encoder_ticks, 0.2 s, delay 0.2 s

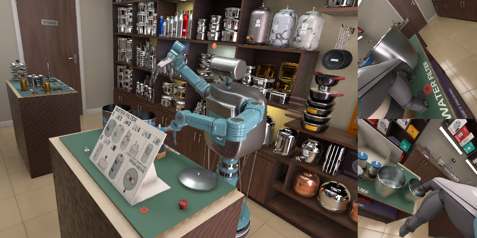R joints 150 54 -89 109 100 -98 56, 442 -239 366, 0 0 -100, 100 0 0, 96, tips 15 -12 123, 21 106 124, 4 106 125. L joints 100 38 -93 105 85 -50 5, 514 57 51, 0 0 -100, -45 89 0, 26, tips 16 -18 106, 16 -75 108, 6 -44 74. Torso joints 232. Base. Camera 1017 1136 632, -43 -84 -34, -90 44 7
3751,2661,1038,3292,3186,937,2688,96,15,-12,123,21,106,124,4,106,125,3183,2476,993,3237,3018,1481,2106,26,16,-18,106,16,-75,108,6,-44,74,232,0,0,2048

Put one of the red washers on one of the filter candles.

3751,2661,1039,3291,3186,937,2688,96,15,-12,123,21,106,124,4,106,125,3134,2471,967,3226,2965,1526,2110,26,16,-18,106,16,-75,107,6,-44,75,232,0,0,2048
